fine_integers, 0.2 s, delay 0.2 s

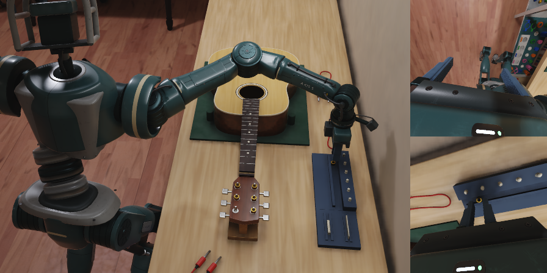R 195 -750 54, 0 0 -100, -99 -17 0, 19. L 308 281 344, 0 0 -100, 0 -100 0, 110. Base. Camera -1027 -720 1119, 73 23 -65, 28 -96 -2
19477,-74962,5422,23989,-20269,-40,1915,30759,28096,34385,31414,5,5,11000,0,0,0

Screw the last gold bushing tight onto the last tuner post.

19397,-74915,3982,23979,-20272,-43,1915,30765,28092,34386,31416,11,3,11000,5,-17,4
